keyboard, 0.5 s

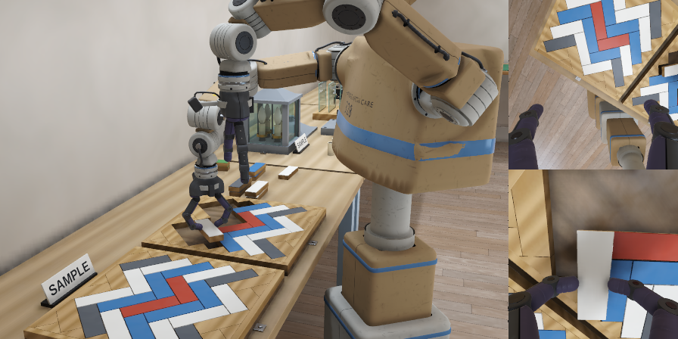R -126 579 1344, 1 100 0, 91 0 41, 32, tips 0 -25 130, 0 24 131. L -39 308 1026, 0 100 0, -25 0 97, 126, tips 0 75 146, 0 -74 147. Base. Camera 638, 0 30 96, 100 1 0

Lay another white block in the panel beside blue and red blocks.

R> a2 f6 s3 x15
